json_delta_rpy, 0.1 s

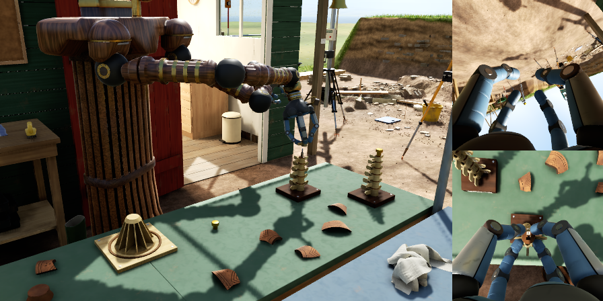R 735 186 256, 34 -21 -92, -90 -35 -25, 25, tips 0 -20 178, 21 0 178, 1 25 179, -24 0 178. L 430 851 305, 38 66 -64, -92 34 -20, 48, tips 0 34 179, 34 0 179, 0 -34 179, -34 0 179. Base. Camera 1078 -1436 769, -38 87 -33, 92 40 0

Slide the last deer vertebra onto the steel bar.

{"right": {"position": {"x": -2.9, "y": 0.7, "z": -2.2}, "rotation": {"roll": 0.4, "pitch": 0.6, "yaw": -0.5}, "grip": 0.05}}
